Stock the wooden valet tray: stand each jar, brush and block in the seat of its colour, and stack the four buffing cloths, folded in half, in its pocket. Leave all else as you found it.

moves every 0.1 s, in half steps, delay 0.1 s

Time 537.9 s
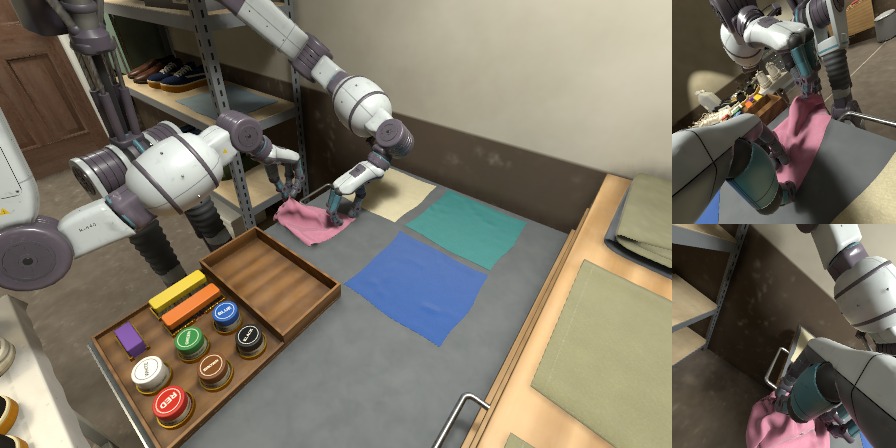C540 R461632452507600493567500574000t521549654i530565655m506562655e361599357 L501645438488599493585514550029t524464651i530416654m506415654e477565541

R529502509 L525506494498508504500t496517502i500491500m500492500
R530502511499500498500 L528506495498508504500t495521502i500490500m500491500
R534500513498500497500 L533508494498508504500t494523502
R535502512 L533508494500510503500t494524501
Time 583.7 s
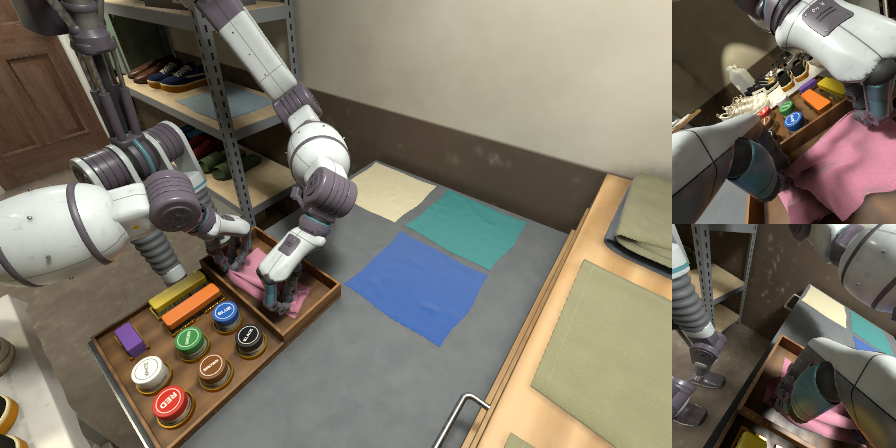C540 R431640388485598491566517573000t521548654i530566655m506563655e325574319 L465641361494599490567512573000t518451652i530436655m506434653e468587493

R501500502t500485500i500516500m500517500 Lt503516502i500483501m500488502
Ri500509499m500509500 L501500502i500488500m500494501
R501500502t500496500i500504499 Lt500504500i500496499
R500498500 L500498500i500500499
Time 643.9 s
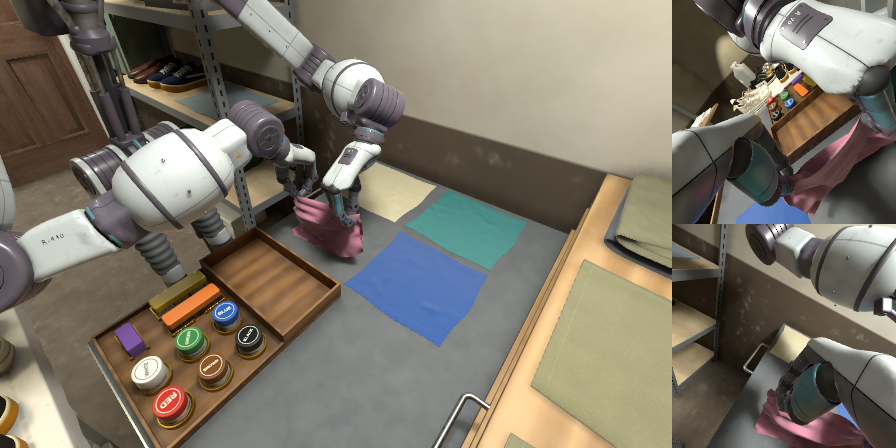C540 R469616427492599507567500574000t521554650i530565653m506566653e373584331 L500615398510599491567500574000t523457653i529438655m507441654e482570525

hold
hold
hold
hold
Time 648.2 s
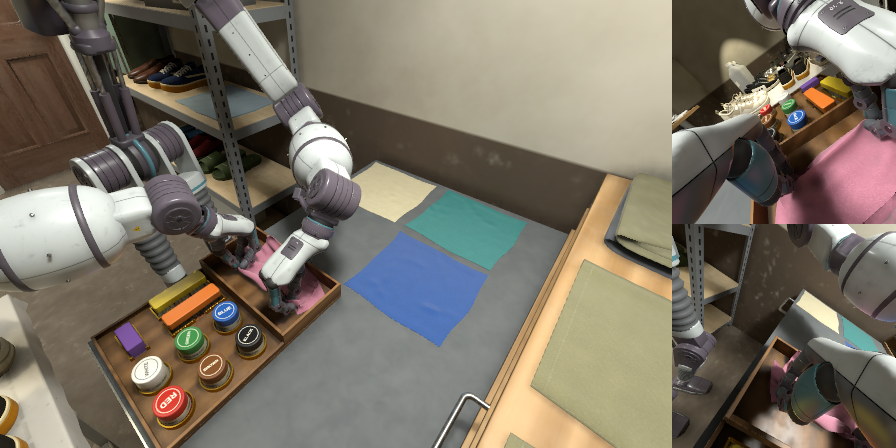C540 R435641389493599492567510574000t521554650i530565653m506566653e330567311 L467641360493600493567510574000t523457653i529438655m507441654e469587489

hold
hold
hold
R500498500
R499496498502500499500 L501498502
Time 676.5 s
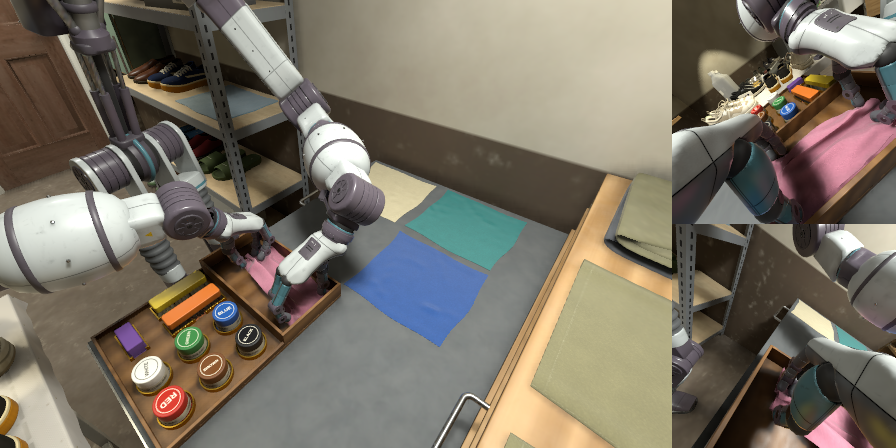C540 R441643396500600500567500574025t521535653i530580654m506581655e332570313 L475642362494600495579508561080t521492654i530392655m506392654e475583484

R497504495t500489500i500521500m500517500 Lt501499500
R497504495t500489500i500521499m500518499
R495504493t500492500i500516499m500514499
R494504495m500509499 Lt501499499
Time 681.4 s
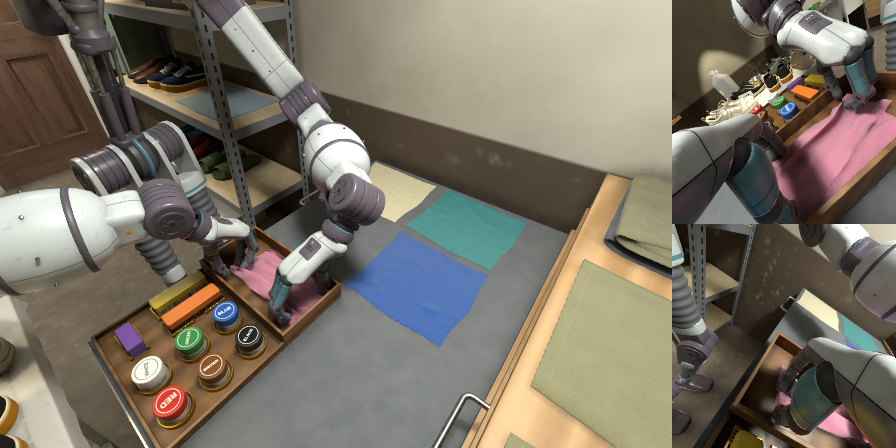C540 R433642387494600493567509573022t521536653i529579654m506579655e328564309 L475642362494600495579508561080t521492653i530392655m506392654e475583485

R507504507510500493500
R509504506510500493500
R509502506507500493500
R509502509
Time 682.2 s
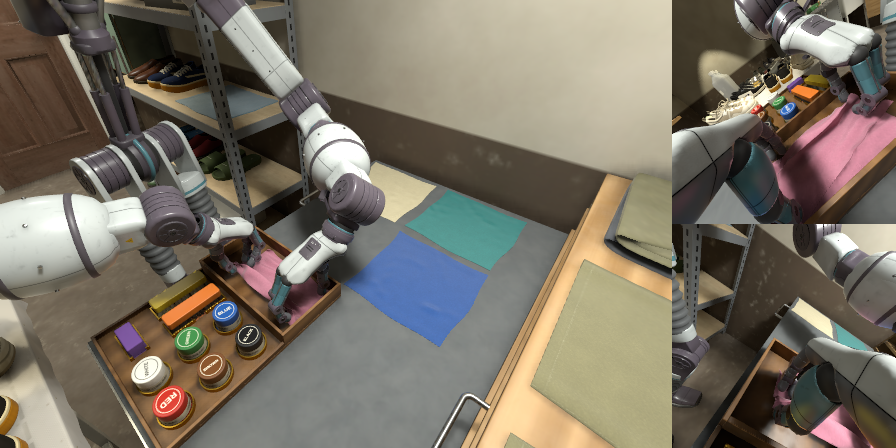C540 R437642390500600499568501574022t521536653i529579654m506579655e328565309 L475642362494600495579508561080t521492654i530392655m506392654e475583484

R506500505
hold
hold
hold
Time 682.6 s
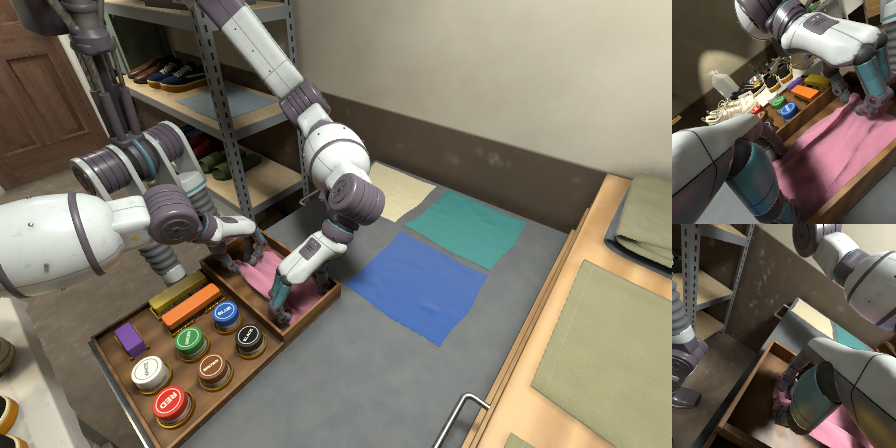C540 R438642391500600499568501574022t521536653i529579654m506579655e329566310 L475642362494600495579508561080t521492654i530392655m506392654e475583484

R500498500
R498496501497500500500
R496492501492500496500
R495488503488500494500 Lt500500499
R492486510482500488500
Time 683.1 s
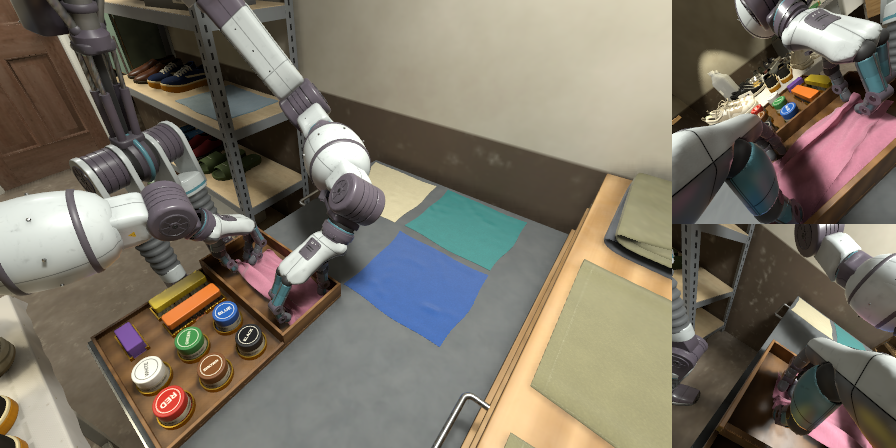C540 R437641391501600496568502574022t521536653i529579654m506579655e328566310 L475642362494600495579508561080t521492654i530392655m506392654e475583484

R493490517475500486500
R494496519477500484500t501500500
R497502517481500487500
R500506510
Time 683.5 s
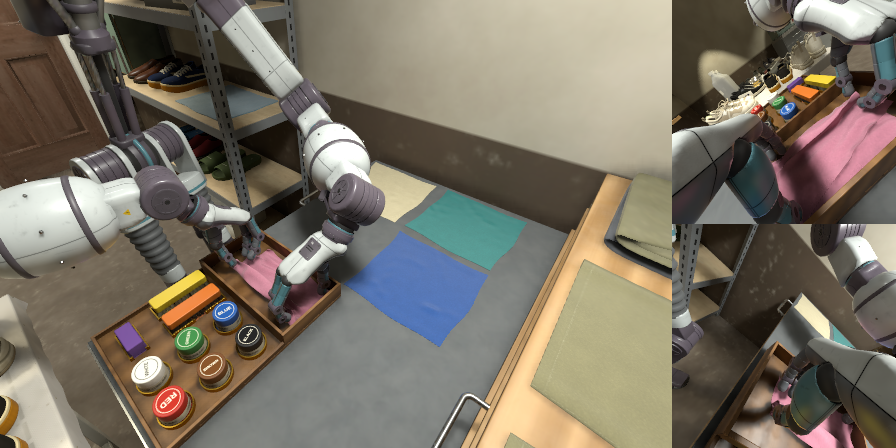C540 R437639393511598482568506573022t521536653i529579654m506579655e325570315 L475642362494600495579508561080t521493653i530392655m506392654e475583485

R499508506495500496500 Lt501499501
hold
hold
hold
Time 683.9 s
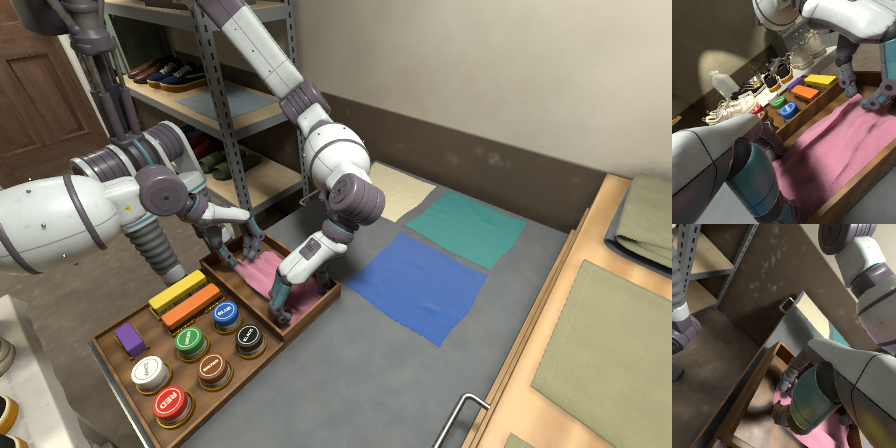C540 R437640394513597478568507573022t522536653i529579654m506579655e323572317 L475642362494600495579508561080t521492653i530392655m506392654e475583485

hold
R500504500
R500510500
R500514500
R502514499
R500512497
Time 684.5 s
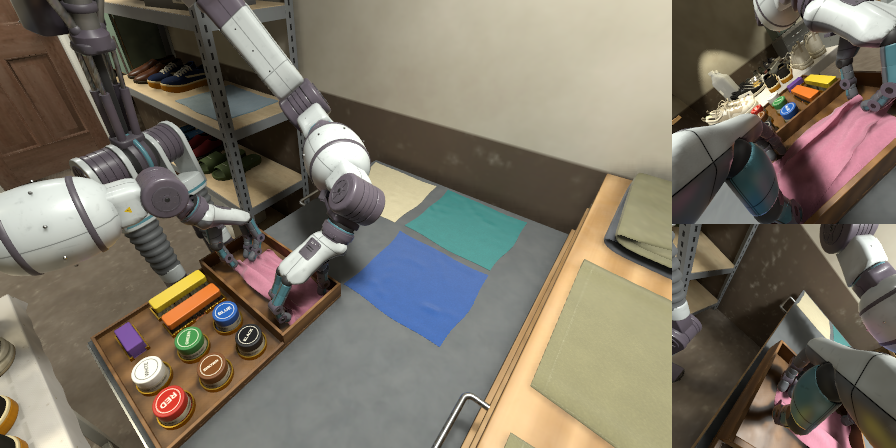C540 R437642394513597479568507573022t522536653i529579654m506579655e323572318 L475642362494600495579508561080t521492653i530392655m506392654e475583484

R500510497
Lt501500500
R500508497i501502501
R500506497
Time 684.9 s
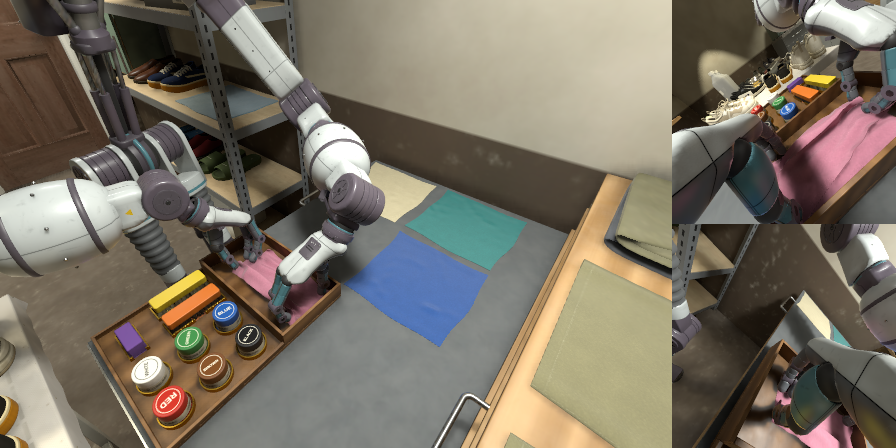C540 R437643394514597479568506573021t522536653i530577654m506579655e323572318 L475642362494600495579508561080t521492653i530392655m506392654e475583484

hold
Ri501503502
hold
Ri500504502
R498508497t500499500i500506501m500502500
R495506496498500504500t500495500i500511501m500505500
R495504496t500492500i500516500m500509500
R498504497t500489500i501520500m500510500
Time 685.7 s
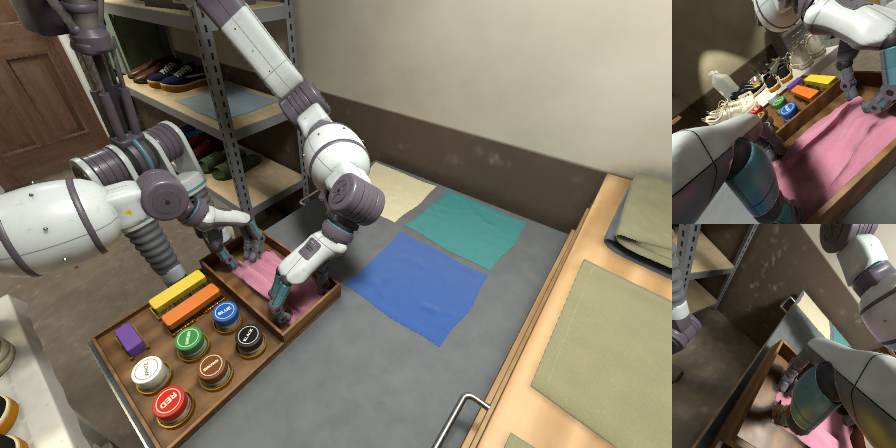C540 R436643394513597479568506573025t522535653i530579655m506581655e323572318 L475642362494600495579508561080t521492653i530392655m506392654e475583484

Rt500489500i501523499m500511499
Rt500489500i501523499m500511500
Rt500489500i501523499m500511500
Rt500488500i500521498m500511500
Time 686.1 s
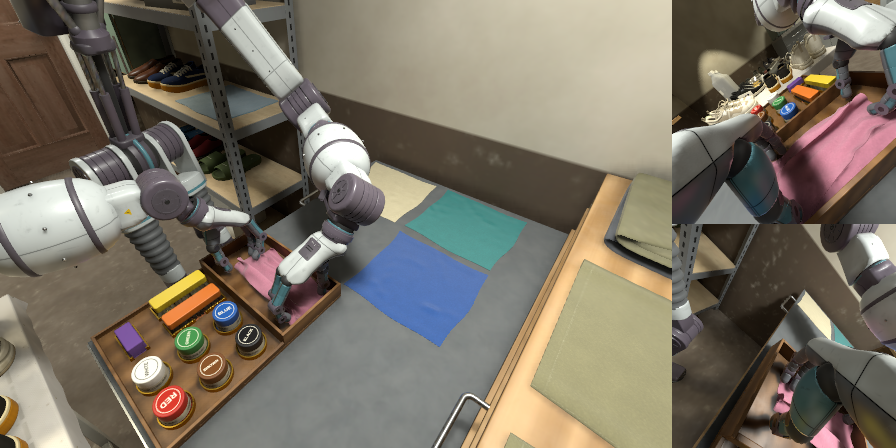C540 R436642394513597479568507573055t521522653i530600654m506594654e323572318 L475642362494600495579508561080t521493653i530392655m506392654e475583484

Ri500516499m500508500
hold
R502504499i500502501
Ri501498501
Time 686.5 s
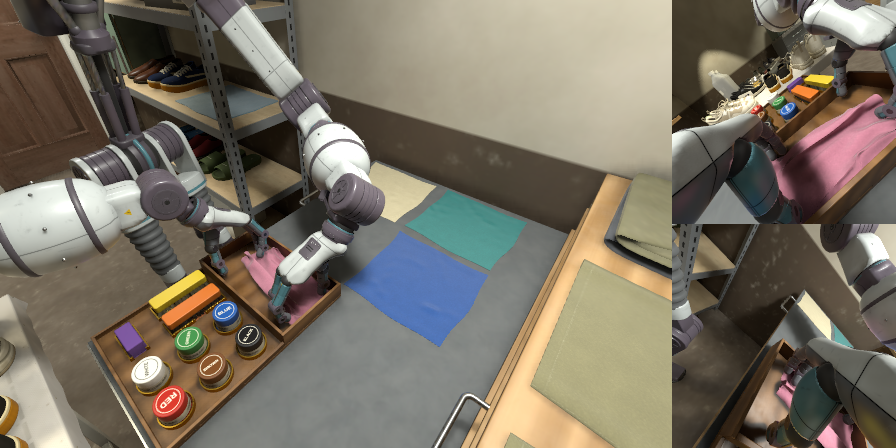C540 R436642394513597479568507573081t521511653i530619653m506605654e323572318 L475642362494600495579508561080t521492653i530392655m506392654e475583484

Ri501495501
R502506499i501493501
Ri500491501 Lt502499500
R500506497i500489502
Ri500488502
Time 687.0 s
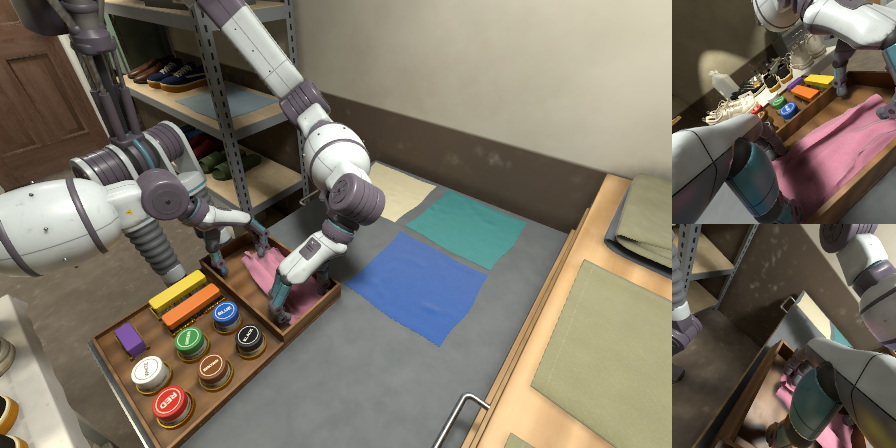C540 R437642394513597479568506573080t521510653i530615653m506606654e323572318 L475642362494600495579508561080t521492653i530392655m506392654e475583485

R499506496i500488501
R499506496i501488501 Lt501500500
Ri501490500
R500506497i501492500
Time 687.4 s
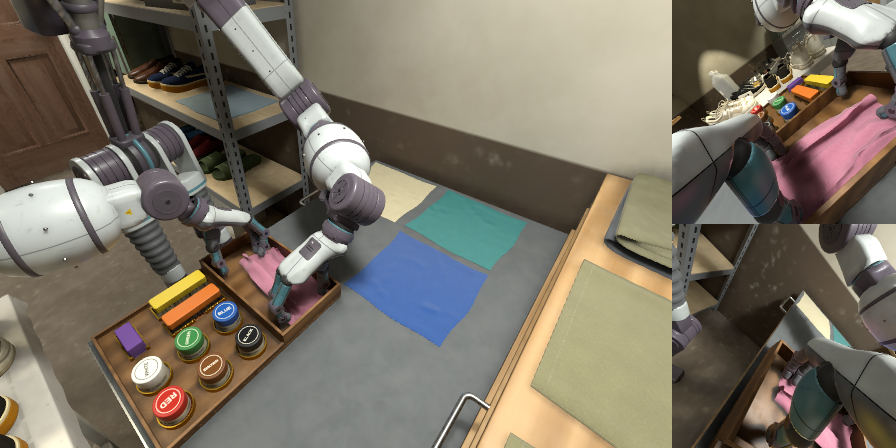C540 R437642394513597480568506573075t521510653i530606655m506606654e323572318 L475642362494600495579508561080t521492653i530392655m506392654e475583484

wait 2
Ri500497500
hold
Ri500498500
R500506497
Ri500499500
R500504497 L500502500
R499498496i501500500 L498498501t501500501
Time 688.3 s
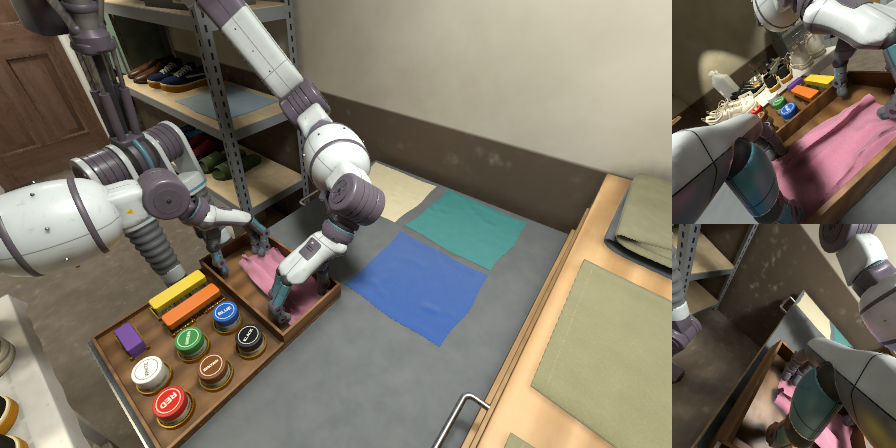C540 R437642394513597479568506573074t521510653i530603655m506606654e323572318 L475642362494600495579508561080t521492653i530392655m506392654e475583484

R499488496i501501500 L498488501
R500472497 L500476500
R506460501501498502500i499502500 L506466501500498500500
R512452504505498504500i499502500 L512460504500496500500t499500499
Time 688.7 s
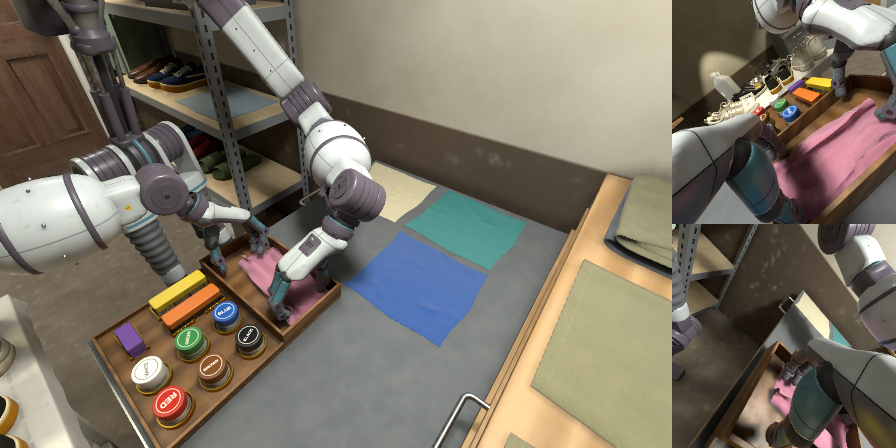C540 R437638394512597479568507573074t521510653i531604655m506606654e324572317 L475639362493600494579509561080t522492654i530392655m506392654e475583485

R521452502509500506500 L521456505503494500500
R528450505512500506500 L529456504503492500500
R532454504512500506500 L532460504502492499500
R536456506512500506500 L533464506502490499500
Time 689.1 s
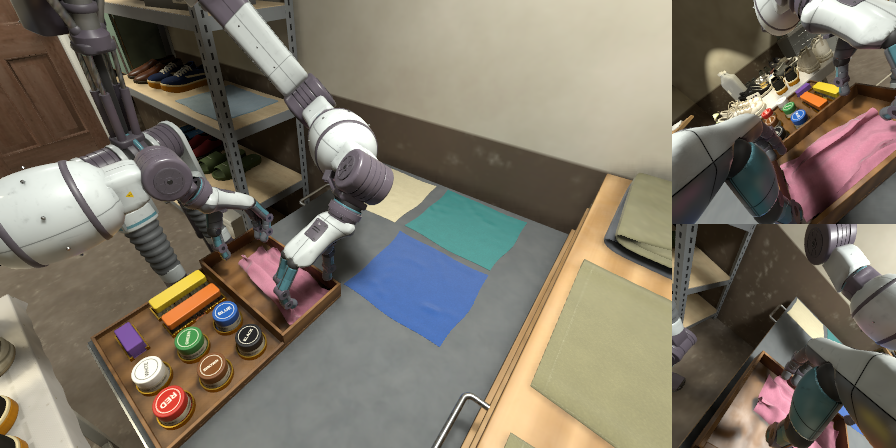C540 R441629395509598485567505574075t521510653i530605655m506606654e329570314 L480630363494600495576507565080t521492653i530392655m506392654e478580486

R539462507512500506500 L535464505503490498500
R545466508510500508500 L537464504503492498500
R547474508509500506500 L541468503503492498500
R551480511509500506500 L542474505502492499500
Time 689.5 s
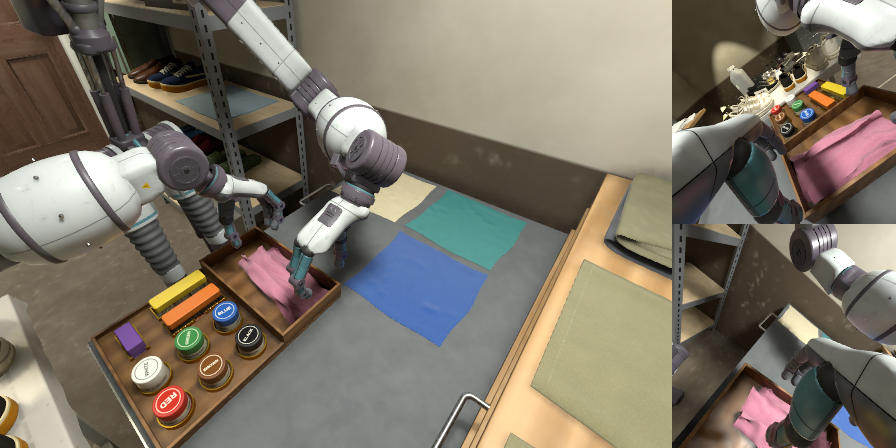C540 R449621396505600492567503574075t521510653i530605655m506606654e338571313 L487623364496600497572505569080t521492653i530392655m506392654e482578487

R553486509506500505500 L547478504502494499500
R556488510505500504500 L548480506502496499500
R556492510504500502500 L551484503503496498500
R556496510504500502500 L551492503503496498500
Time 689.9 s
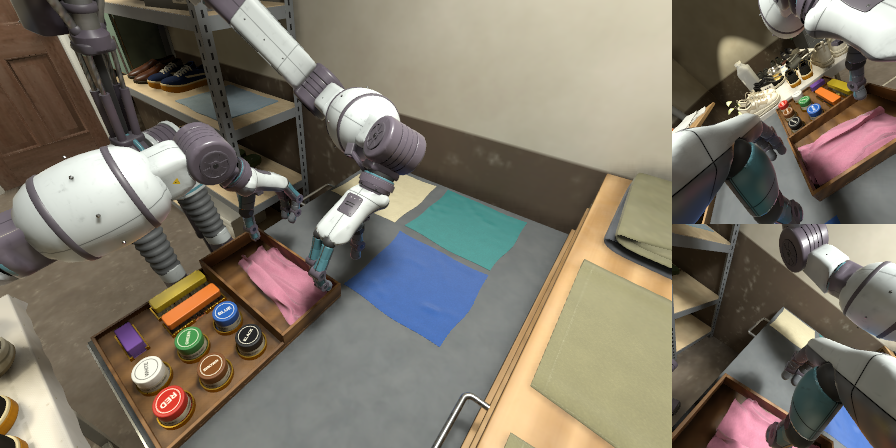C540 R460618399502600496567502574075t521510653i530605655m506606654e350573314 L496618365497600498569503572080t521492653i530392655m506392654e486574487

R553496509502500503500 L547494501502496496500
R547496508502500503500 L540494501
R536496506 L530496501502498499500
R522498504 L520498501
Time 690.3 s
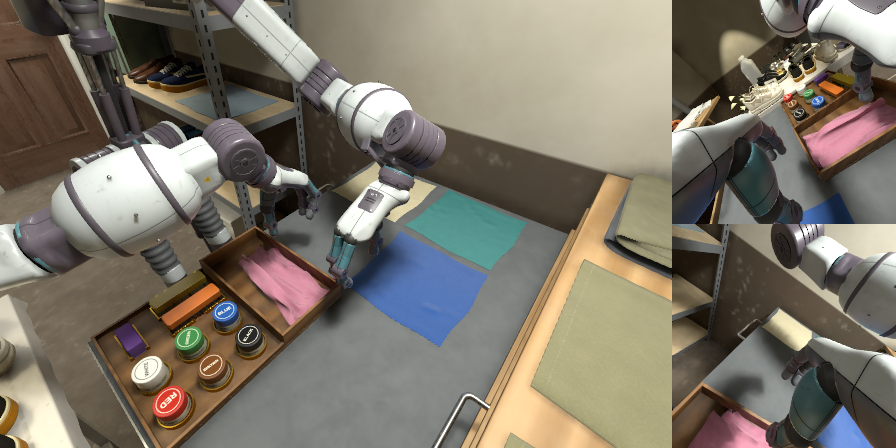C540 R470617400499600498567502574075t521510653i530605655m506606654e361575317 L505617365499600499568501574080t521492653i530392655m506392654e489571486

R511500502500500500500 L510498500
L503500500
R501500502
hold
hold
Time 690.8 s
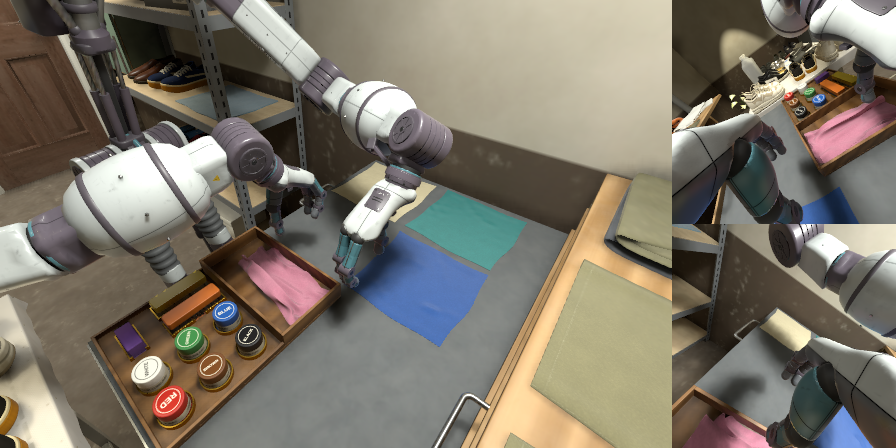C540 R472617401499600498567502574075t521510653i530605655m506606654e364576318 L507617365499600500567501574080t521492653i530392655m506392654e490570485

R496502498t500504500i500496500m500497500 L500500500
R492504496t500508500i500493500m500493500
R487506492t500510500i500490500m500490500
R482508488t500511500i500489500m500489500
R475512486t500510500i500489500m500489500
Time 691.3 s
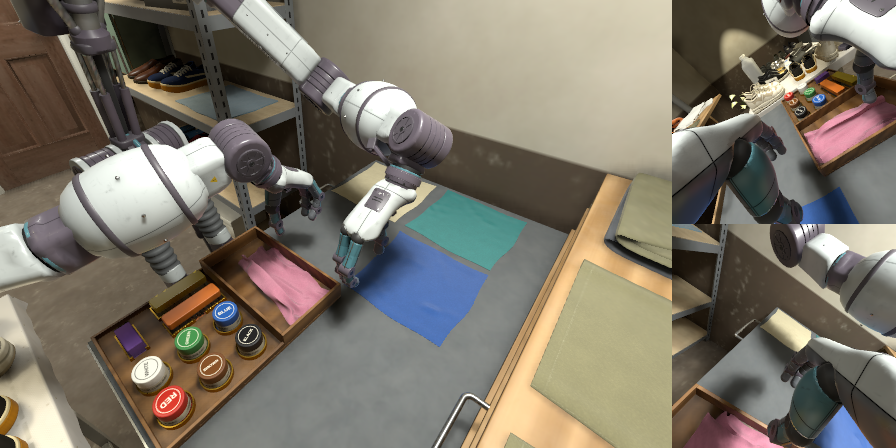C540 R471618400499600498567502574062t521517653i530599655m506599655e362575318 L508617365499600500567501574080t521492653i530392655m506392654e490570485

R471516483t500509500i500489500m500489500
R470516482t500509500i500495500m500494500
R470514482t500508500i500495500m500495500
R471514483t500503500i500496500m500496500
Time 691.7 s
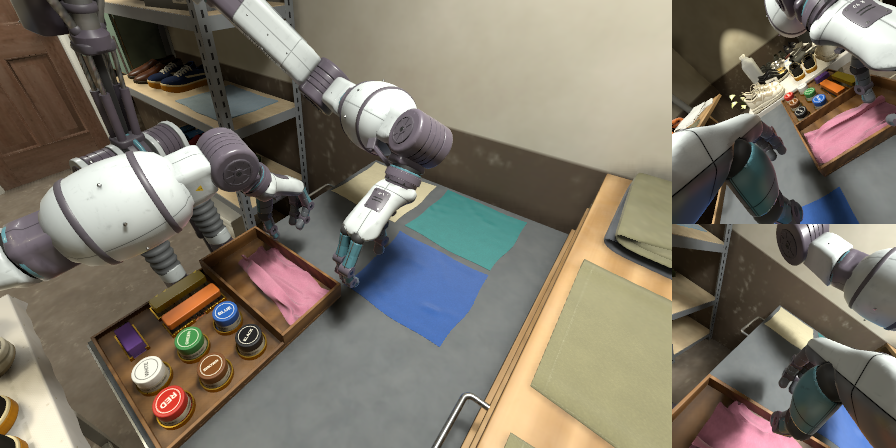C540 R466620397499600498567502574037t522529653i530586655m506586655e356574315 L507617365499600500567501574080t521492653i530392655m506392654e490570485

R470516485503500500500t500499500i500499500m500499500
R470518482t500504499i500496499m500498499
R470518482t500501500i500499500m500499500
R472518485t500502500i500498500m500499500
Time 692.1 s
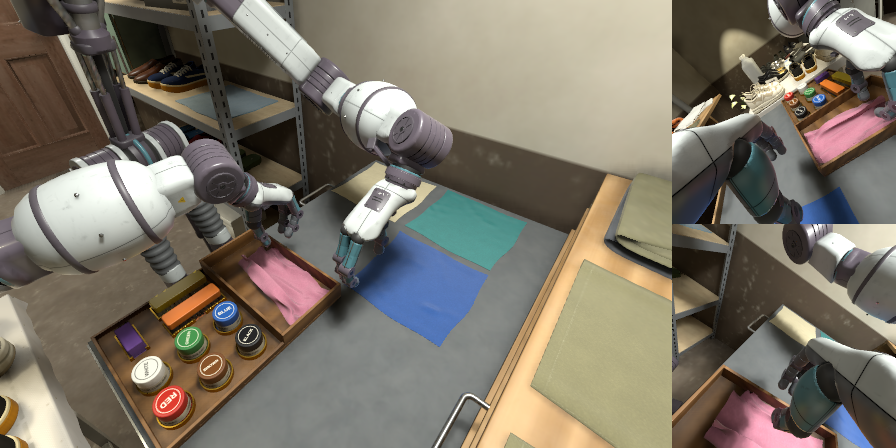C540 R460623394499600499567501574031t522532653i530583654m506583654e349572313 L508617365499600500567501574080t521492653i530392655m506392654e490570485

R472520485t500506499i500496499m500497500
R477524484t499500500i500501500m500499500
R478526486t500499500m500501500
R480530489m500501500
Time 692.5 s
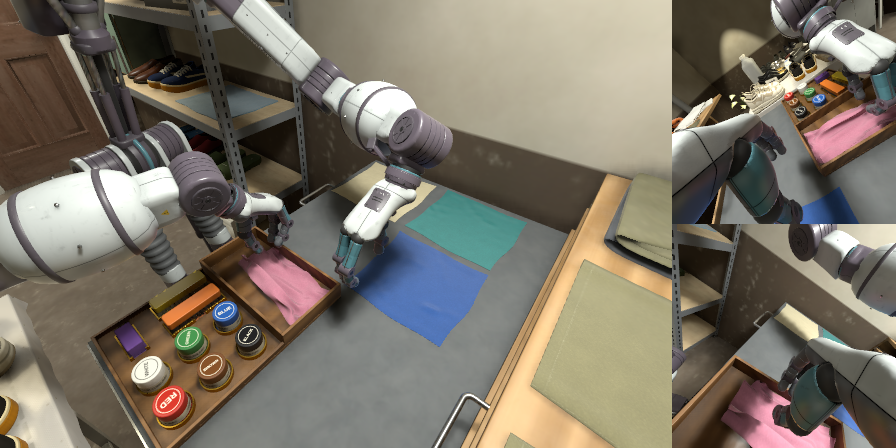C540 R455627390499600499567501574023t522537652i529579654m506581654e343570311 L507617365499600500567501574080t521492653i530392655m506392654e490570485

R483532490m500501500
R487534492
R491534494
R495532496
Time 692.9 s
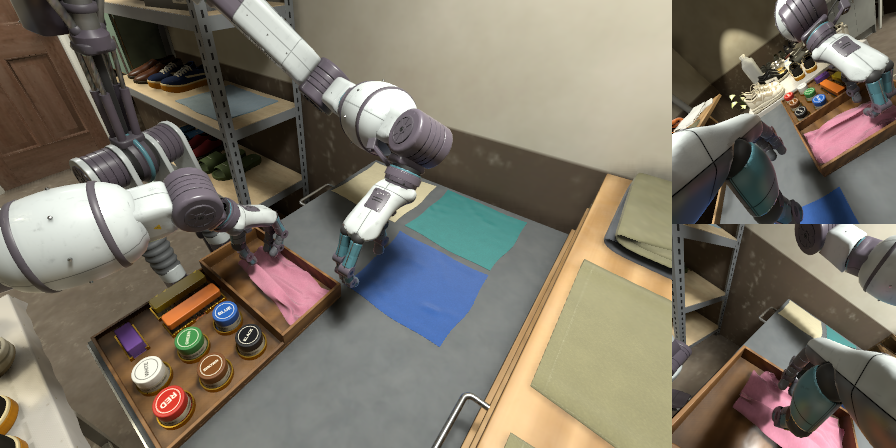C540 R451634388499600499567501574028t522534653i530582654m506582654e338569311 L507617365499600500567501574080t521492653i530392655m506392654e490570485

R498528497
R499520498
R500512500
hold
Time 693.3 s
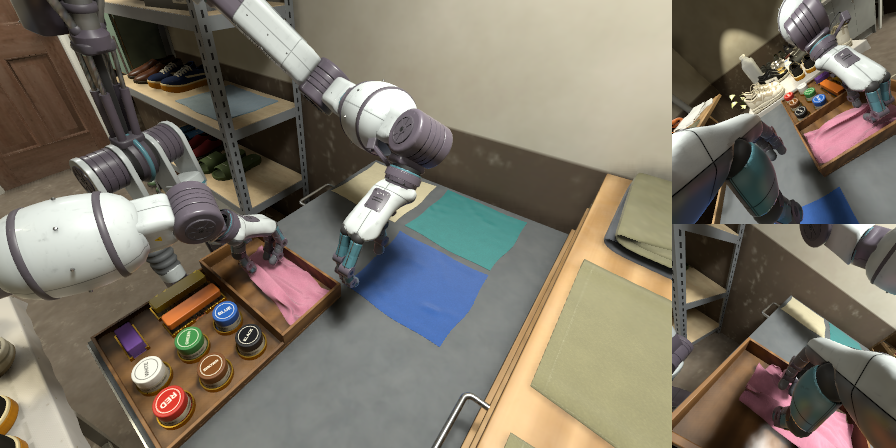C540 R450639388499600499567501574028t522534653i530582654m506582654e337570312 L507617365499600500567501574080t521492653i530392655m506392654e490570485

R500502500
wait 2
R500504500
R500514500
R500520500
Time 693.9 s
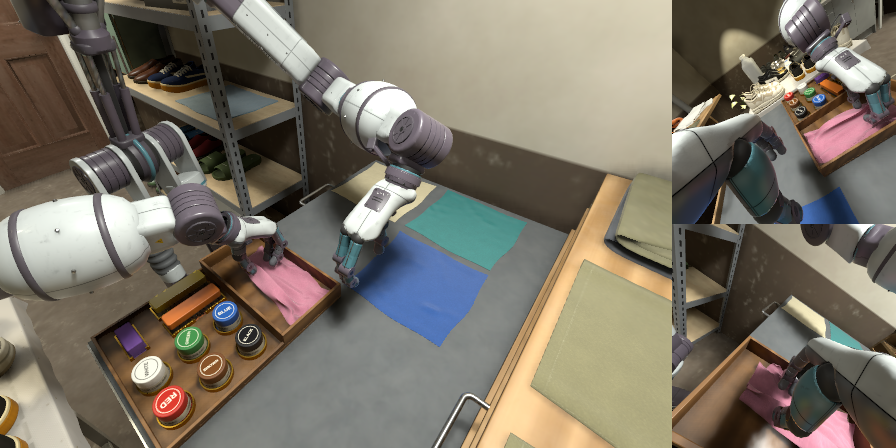C540 R450640388499600499567501574028t522534653i530582654m506582654e337570312 L507617365499600500567501574080t521492653i530392655m506392654e490570485

R498522501
R500518503
R498514501
R499512498
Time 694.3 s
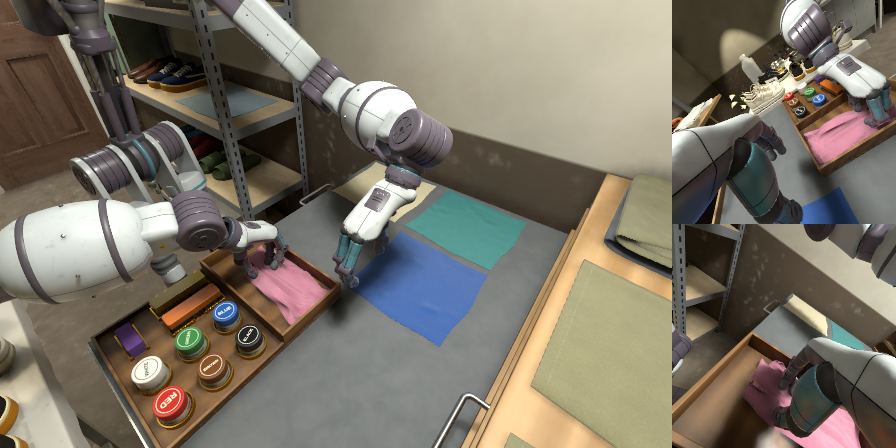C540 R451643388500600499567501574028t522534653i529581654m506582654e337571313 L508617365499600500567501574080t521492653i530392655m506392654e490570485

R499510498
Ri501502501m500501501
R499508498t500500501
hold
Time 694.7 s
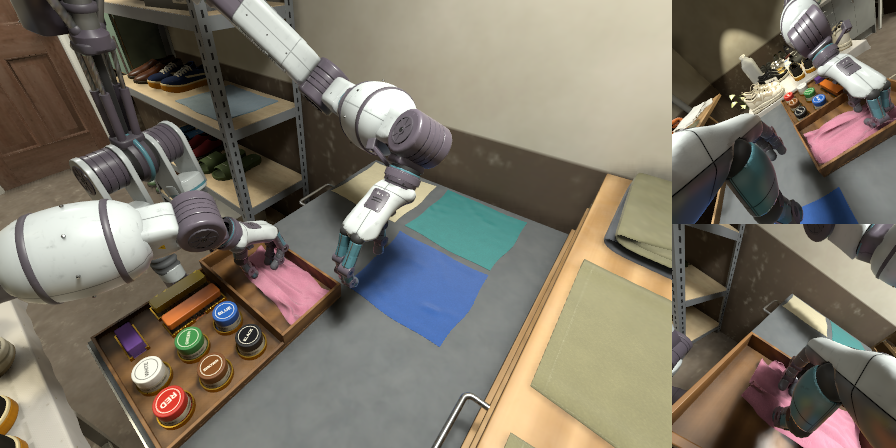C540 R451644388500600500567500574027t522534653i529581654m506582654e337571313 L507617366499600500567501574080t521492653i530392655m506392654e489570485

hold
R497510500i500503501
Rt499498500i500504501m500502501
R496508498t499494500i500508501m500507501
R494506495t499489500i501513501m500512501
R494506495t500486499i501518500m500516500
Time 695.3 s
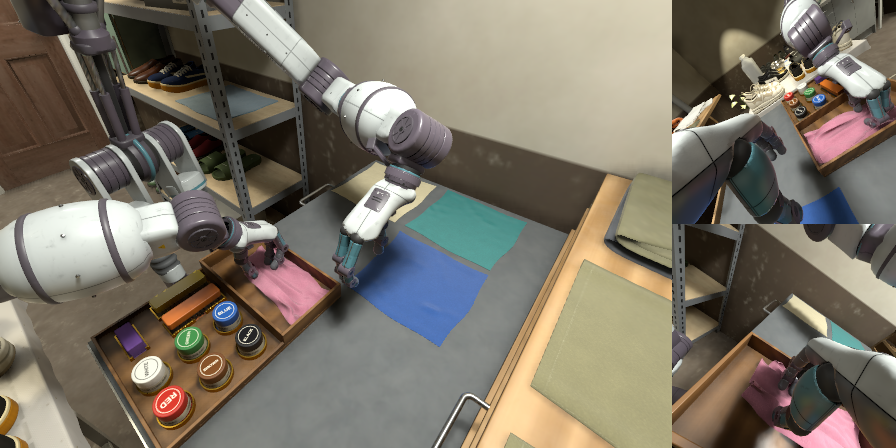C540 R450643388500600499567501574030t521532654i530582654m506583654e337571313 L507617366499600500567501574080t521492653i530392655m506392654e490570485

R494506495t500489500i501521500m500518500
R494506495t501490500i500521499m500519499
R494504495t500492500i500519499m500518499
R495504493i500513499m500513499
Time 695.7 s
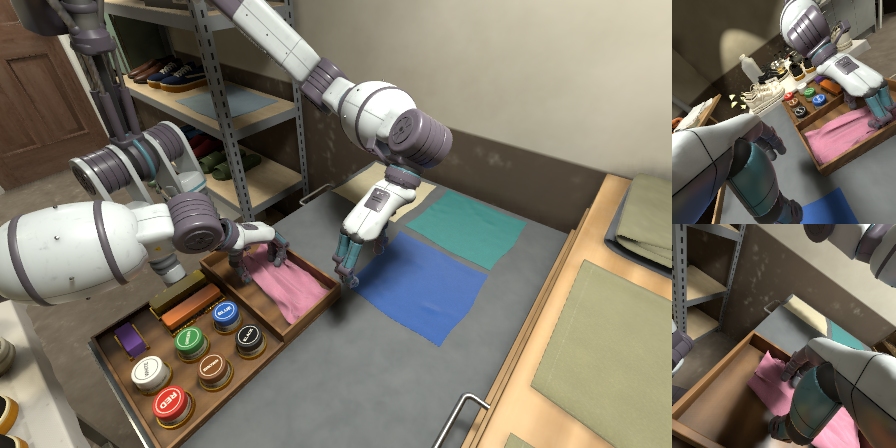C540 R449643387500600500567500574064t521518653i531603654m506602654e336570312 L507617365499600500567501574080t521492653i530392655m506392654e490570485

R495504493t500497500i500506499
R497504495i499500500m500505501
R495504496i499494501m500501501
R494506495i500490501m500499502
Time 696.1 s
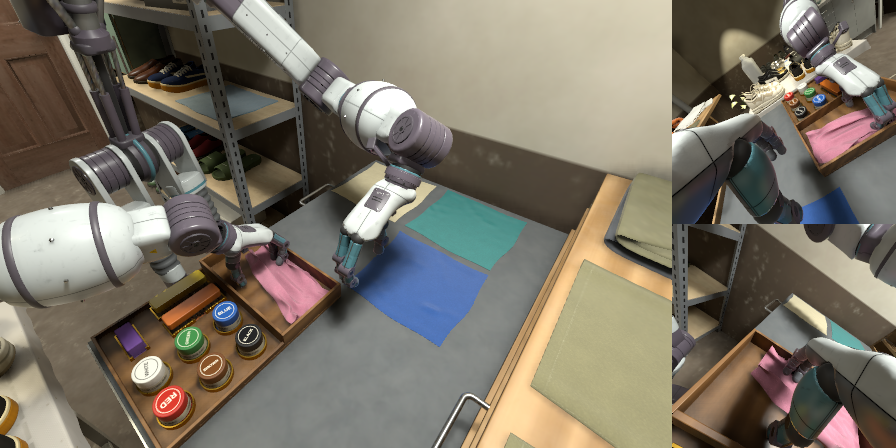C540 R448644385500600500567500574081t521512653i530615653m506612653e335569312 L507617365499600500567501574080t521492653i530392655m506392654e490570485

R493506493i500490501m500497502
R493506493498500501500i500492501m500494502
R493508493i500494500m500492501
R495508493m500491501
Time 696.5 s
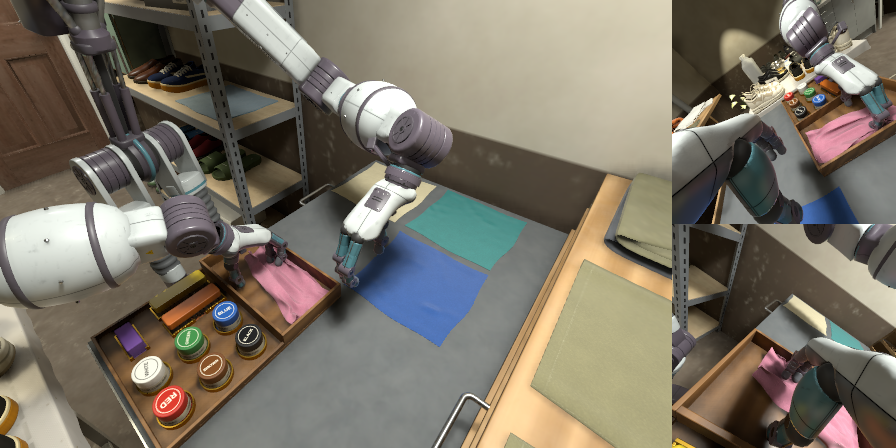C540 R448643385501600500567500574076t521512653i530605655m506612655e334568311 L507617366499600500567501574080t521492653i530392655m506392654e490570485

Rm500492500
Rm500493500
R498506497i500501500m500494500
Rm500495500
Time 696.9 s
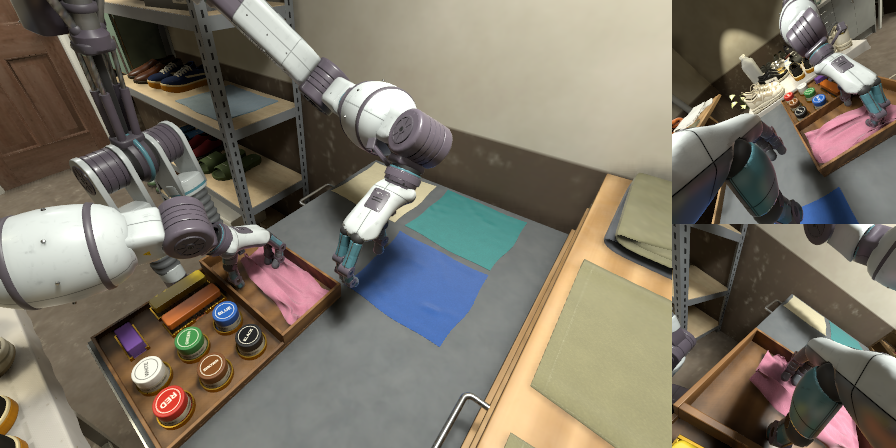C540 R447644384501600500567499574070t521512653i530601654m506605654e333568311 L507617366499600500567501574080t521492653i530392655m506392654e490570485

R498506497i500502500
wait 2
Rm500499501
R498506497t500503500i500497501m500496501
R495506496t500506499i500493500m500495500
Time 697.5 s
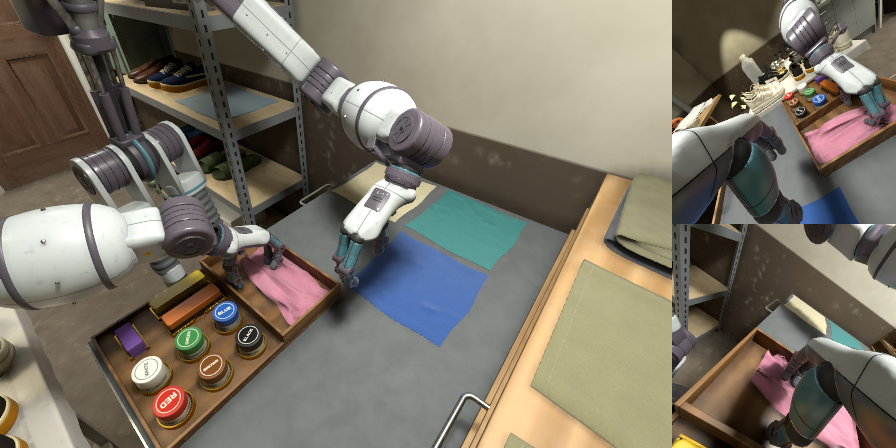C540 R447643384501600500567500574069t521513653i530603654m506601654e333568311 L507617365499600500567501574080t521492653i530392655m506392654e490570485

R492506496t500509500i500490500m500495500
R492504496t500504500i500495500m500495500
R492504496t500504500i500495500m500495500
R492504496t500503500
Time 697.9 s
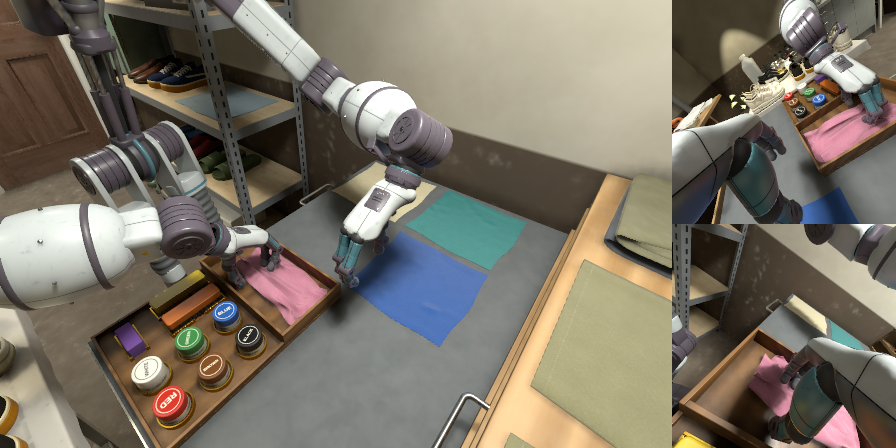C540 R446643384501600500567500574055t521520653i530596655m506595654e332568310 L507617365499600500567501574080t521492653i530392655m506392654e490570485

R493504497t500504500
R493504497t500504500i500496500
R493504497t500499500i500499500
R492506496t500502500i500498500m500499500
